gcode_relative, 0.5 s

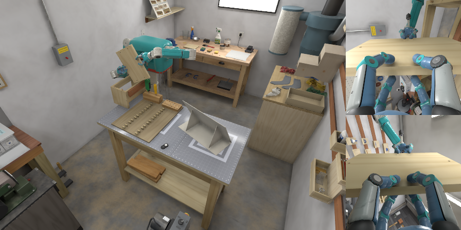R 417 15 1314, -1 84 54, 75 -35 56, 21, tips 0 -16 121, 18 0 123, 0 18 123, -18 0 122. L 413 176 1421, 6 -88 -47, -73 28 -63, 46, tips 0 30 123, 29 0 123, 0 -29 123, -29 0 123. Base. Camera 1642 1236 2123, -67 -39 -63, -51 86 0

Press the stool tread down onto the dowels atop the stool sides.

T1 G91 G1 X-0.3 Y-1.3 Z-0.4 A-0.1 B0.6 C0.2 S6.4
T1 M100 (thumb) 0.0 -0.5 1.5
T2 G91 G1 X-30.0 Y12.6 Z32.9 A8.1 B-6.0 C-12.9 S49.6
T2 M100 (thumb) 0.0 0.9 -0.1
T2 M100 (index) 1.5 0.0 -0.3
T2 M100 (middle) 0.0 -2.4 -0.6
T2 M100 (ring) -2.3 0.0 -0.1
